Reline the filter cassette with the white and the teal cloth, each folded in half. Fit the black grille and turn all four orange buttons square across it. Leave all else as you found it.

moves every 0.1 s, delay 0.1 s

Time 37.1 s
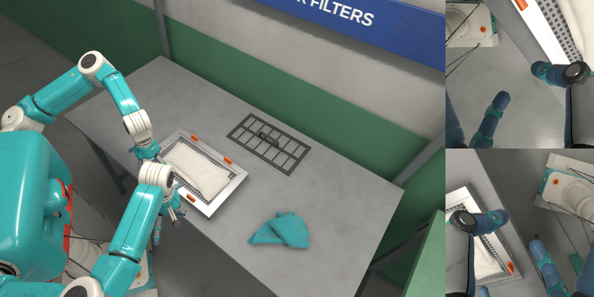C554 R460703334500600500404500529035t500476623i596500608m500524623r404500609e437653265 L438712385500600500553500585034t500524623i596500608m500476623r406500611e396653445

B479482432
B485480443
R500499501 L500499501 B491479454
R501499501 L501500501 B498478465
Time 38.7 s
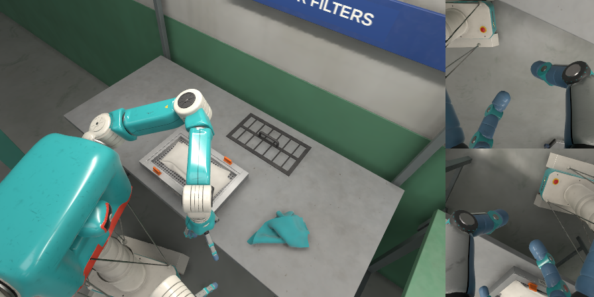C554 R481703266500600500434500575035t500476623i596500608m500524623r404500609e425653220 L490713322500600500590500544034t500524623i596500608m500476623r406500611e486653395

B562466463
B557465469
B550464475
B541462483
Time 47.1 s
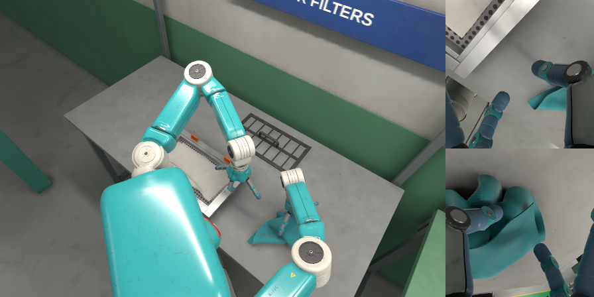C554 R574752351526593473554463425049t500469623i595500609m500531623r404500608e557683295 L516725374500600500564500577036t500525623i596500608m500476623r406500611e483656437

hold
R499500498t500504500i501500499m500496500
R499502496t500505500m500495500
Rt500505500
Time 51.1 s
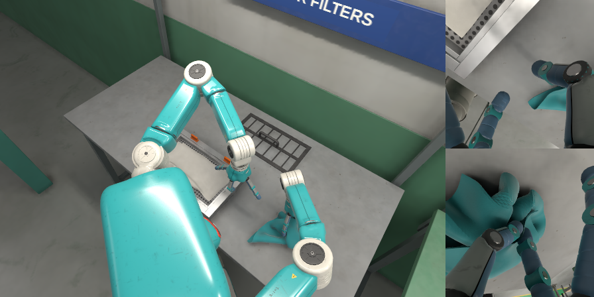C554 R574753350526593473554463425000t500495626i576500622m500505627r422500621e557684295 L516725374500600500564500577036t500525623i596500608m500476623r406500611e483656437

Rr502500501
hold
hold
hold
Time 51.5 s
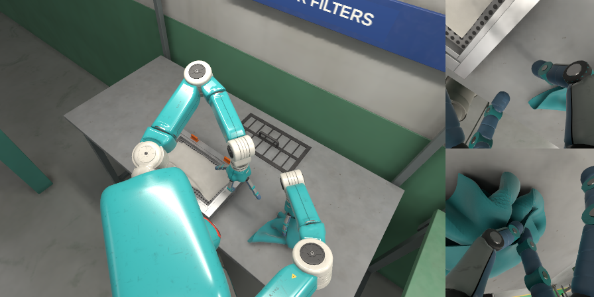C554 R574753350526593473554463425000t500495625i575500622m500504627r424500622e557684295 L516725374500600500564500577036t500525623i596500608m500476623r406500611e483656437

hold
hold
hold
hold
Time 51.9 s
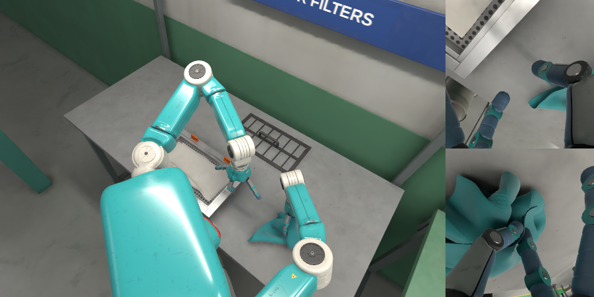C554 R573753350526593473554463425000t500496625i575500622m500505627r425500622e557684295 L516725374500600500564500577036t500525623i596500608m500476623r406500611e483656437

hold
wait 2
Rm500476486
R500495498501501500500
R501488495502501502500
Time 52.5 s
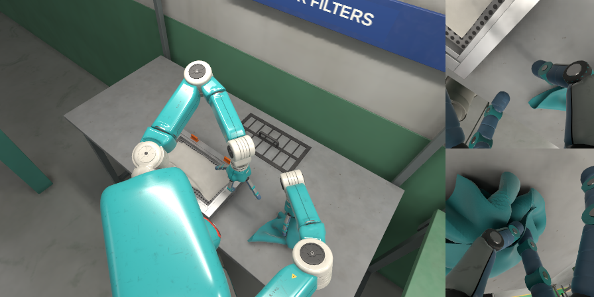C554 R573753350526593473554463425000t500496625i575500622m500505627r425500622e557684295 L516725374500600500564500577036t500525623i596500608m500476623r406500611e483656437

R501482492503501503500
R501479491504502503500
R501479492504502503500
R501482493504501503500
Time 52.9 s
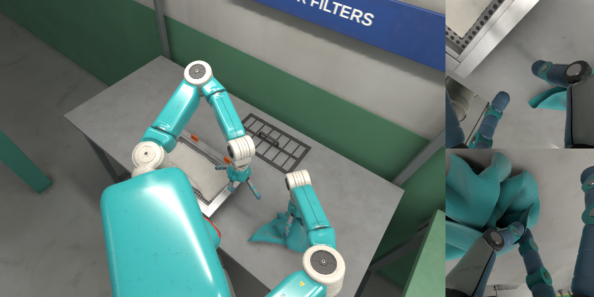C554 R574746347522595477554469422000t500497625i575500622m500505627r425500622e561679289 L516725374500600500564500577036t500525623i596500608m500476623r406500611e483656437

R500487494503501502500
R500493497
hold
hold
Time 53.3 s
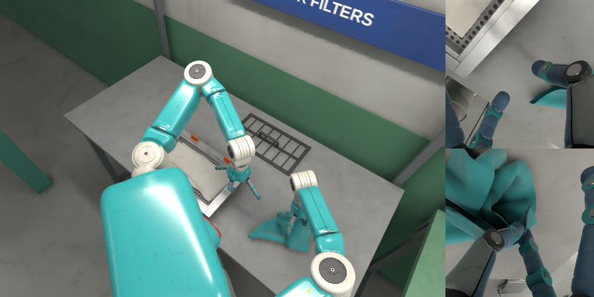C554 R574742346519596481554473420000t500497625i575500622m500505627r425500622e564676284 L516725374500600500564500577036t500525623i596500608m500476623r406500611e483656437

hold
hold
hold
hold
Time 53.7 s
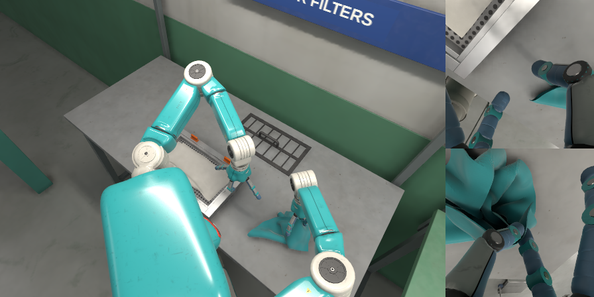C554 R575742346519596480554473420000t500497625i575500622m500505627r425500622e564676285 L516725374500600500564500577036t500525623i596500608m500476623r406500611e483656437

R500496493502505500500 L501500497500501499500
R502494486503511500500 L502502494
R503493481504515501500 L504503492500501500500
R503492480505516501500 L504503492
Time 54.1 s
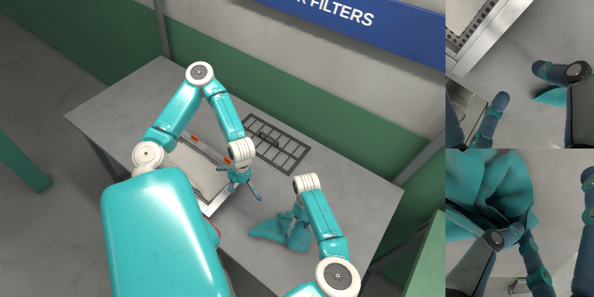C554 R575740342517597481545475414000t500497625i575500622m500505627r425500622e566676281 L517726372500600500564500576036t500525623i596500608m500476623r406500611e484657437

R503492480506516500500 L504503492500501500500
R502492479505517500500 L504503492500502500500
R502492478505517501500 L505503492
R503492479505517501500 L505503492500501500500e511500491
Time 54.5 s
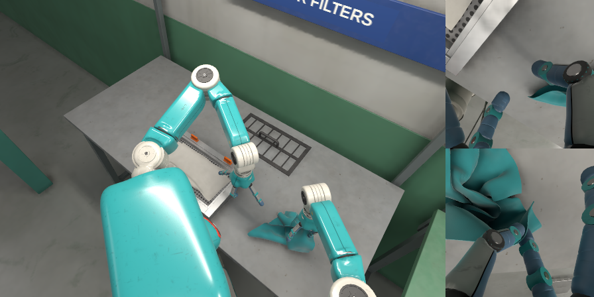C554 R577738333512598486522483404000t500498624i575500622m500506628r425500622e571674270 L519728369500600500566500575036t500525623i596500608m500476623r406500611e489658434

R503492479505516501500 L505504491500501500500
R502493479505516501500 L505504490500502499500
R500495479504517501500 L505504490500502500500
R498497479504517501500 L506505489500502500500
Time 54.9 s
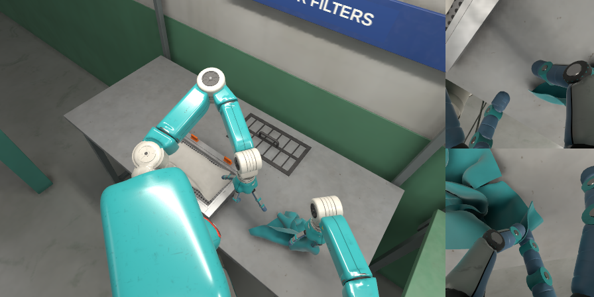C554 R578735324508599491497491400000t500498624i575500622m500506628r425500622e574672258 L522730365500600500568500573036t500525623i596500608m500476623r406500611e494659431

R496500479504517501500 L507506487500502500500
R494502478503517501500 L508507485500502500500
R493503477503517501500 L509507484500502500500
R493504478503517502500 L509507484500503499500
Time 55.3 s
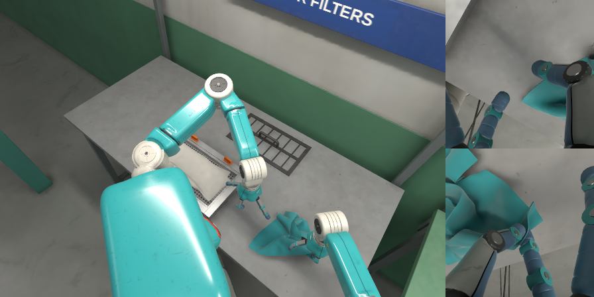C554 R576736315504600495472496404000t500498624i575500622m500506628r425500622e575672247 L525734359500600500570500571036t500525623i596500608m500476623r406500611e500661426

R493505478503517502500 L510507484500503499500
R492506478503516502500 L510508484500502500500
R492508478502515501500 L509508484500502500500
R492511478502515501500 L510508483500503500500
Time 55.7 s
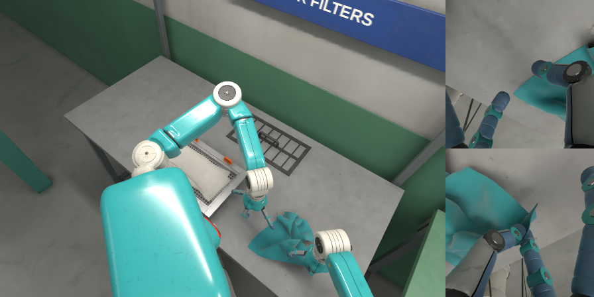C554 R573739305501600499449499414000t500499624i575500622m500506628r425500622e575674236 L530737352500600500573500569036t500525623i596500608m500476623r406500611e506664420

R493515480501513501500 L510508483500503500500
R494517482500510500500 L509508484500503499500
R494516485500508500500 L508507487500502499500
R494514487500507500500e498504490 L507505489500502500500
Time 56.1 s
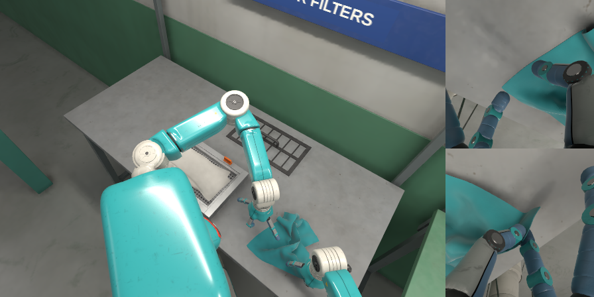C554 R570746297500600500435500424000t500499624i575500622m500507628r425500622e573676227 L534741345500600500576500565036t500525623i596500608m500476623r406500611e512667413

R496508493500504500500 L504502493
hold
R499499500
Rt500513492
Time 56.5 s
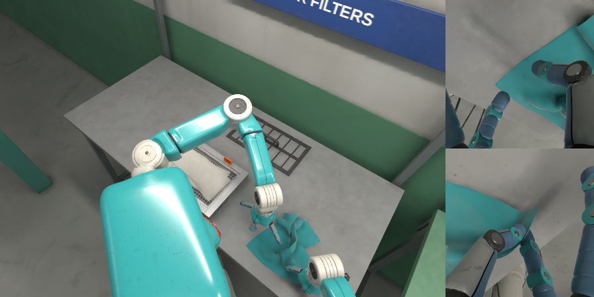C554 R569749295500600500431500428000t500499624i575500622m500507628r425500622e573678224 L536743343500600500576500565036t500525623i596500608m500476623r406500611e514669410

hold
hold
hold
hold
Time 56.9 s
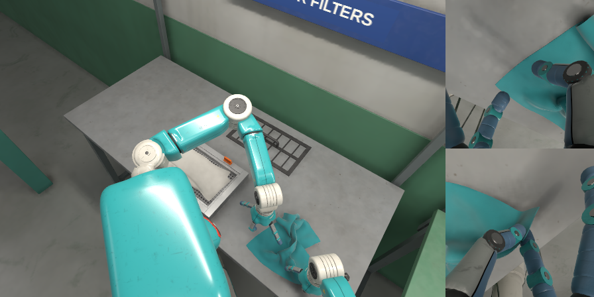C554 R569749295500600500431500428000t500499624i575500622m500507628r425500622e573678224 L536743343500600500576500565036t500525623i596500608m500476623r406500611e514669410

L497504491m500501500
L495510484500501500500t500495498i499500501m500507497r498500498
L494514480t500498500i501500500m500502500r497500498
L495516480500501500500t500495498i499500501m500508497r498500498
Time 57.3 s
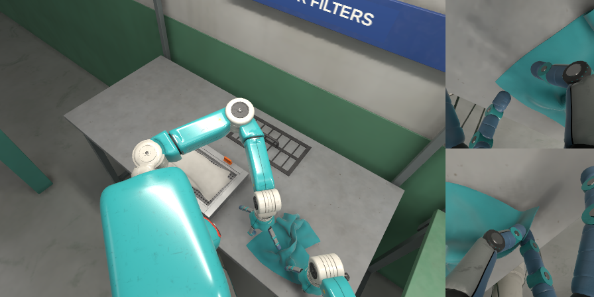C554 R569749295500600500431500428000t500499624i575500622m500507628r425500622e573678224 L535746339500600500577500564031t500523622i596500609m500479622r407500611e516670407

L496517484t500490496i496500504m500514494r501500501
L497517489t500501501i500500499m500498501r498500498
L498516493i502500498m500493503
L498514496
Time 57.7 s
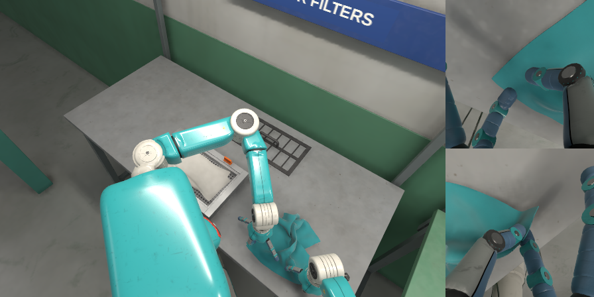C554 R569749295500600500431500428000t500499624i575500622m500507628r425500622e573678224 L533754333500600500577500563021t500519621i594500611m500484621r405500610e519675401

L499508498r498500498
hold
hold
hold
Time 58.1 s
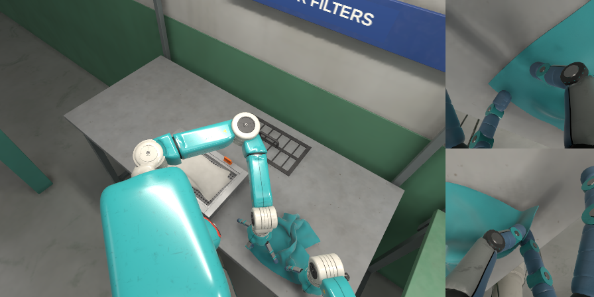C554 R569749295500600500431500428000t500499624i575500622m500507628r425500622e573678224 L533757332500600500577500563031t500523623i597500608m500478623r406500610e520678399

hold
L499499500
Le501496497
hold
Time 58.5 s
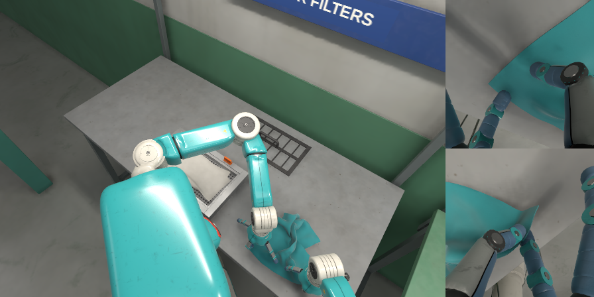C554 R569749295500600500431500428000t500499624i575500622m500507628r425500622e573678224 L533757332500600500577500563032t500523623i597500608m500478623r406500610e520678399

L498500498
L498502498
L498506499
L499505500
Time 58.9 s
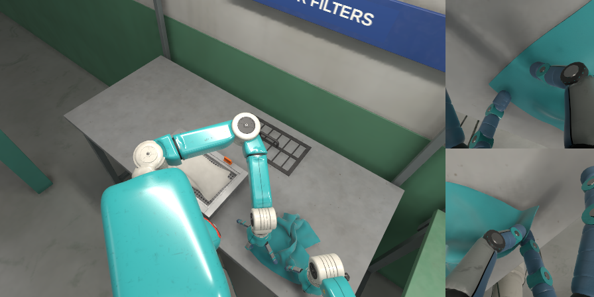C554 R569749295500600500431500428000t500499624i575500622m500507628r425500622e573678224 L533759331500600500577500563032t500523623i597500608m500478623r406500610e520678398

L499502500
hold
hold
L499500500
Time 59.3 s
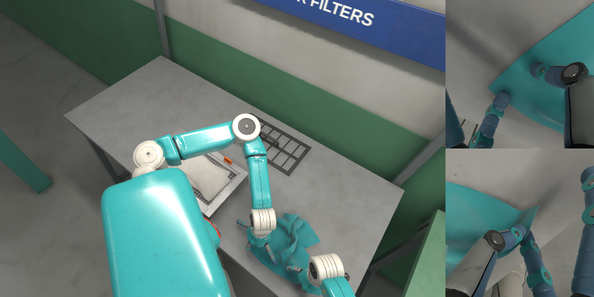C554 R569749295500600500431500428000t500499624i575500622m500507628r425500622e573678224 L533759331500600500577500563031t500523623i597500608m500478623r406500610e521679398

Rm500473485
L499501500
hold
hold
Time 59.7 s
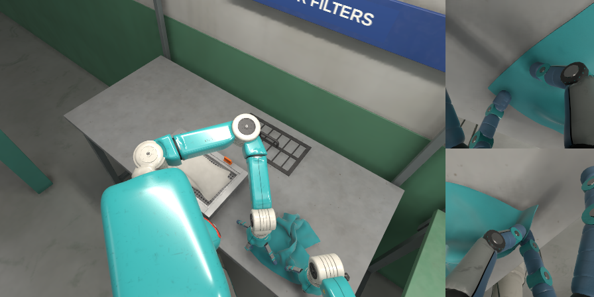C554 R569749295500600500431500428000t500499624i575500622m500507628r425500622e573678224 L533759331500600500577500563031t500522623i597500608m500478623r406500610e521679398

Lm500499501
hold
hold
Lt500496500m500504500r498500498
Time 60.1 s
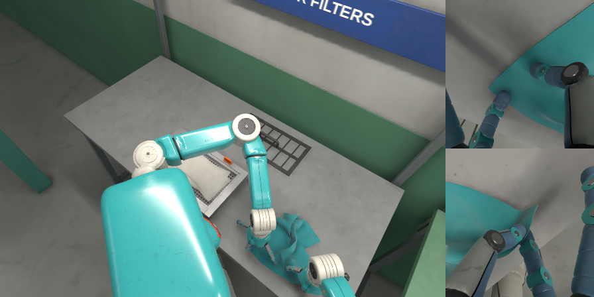C554 R569749295500600500431500428000t500499624i575500622m500507628r425500622e573678224 L533759331500600500577500563031t500522623i597500608m500478623r406500610e521679398

hold
Lt500496500m500504500
Lt500496500m500504500
Lt500496501m500504501
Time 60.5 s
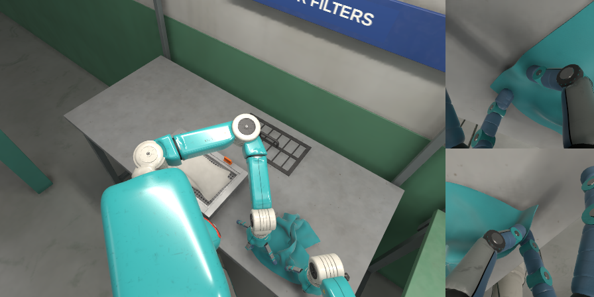C554 R569749295500600500431500428000t500499624i575500622m500507628r425500622e573678224 L533759331500600500577500563021t500517623i597500608m500482623r406500611e521679398

Lt500496501
L500502500t500495500m500505500
L500502500t500494500m500506500
L499501500t500495500m500505500
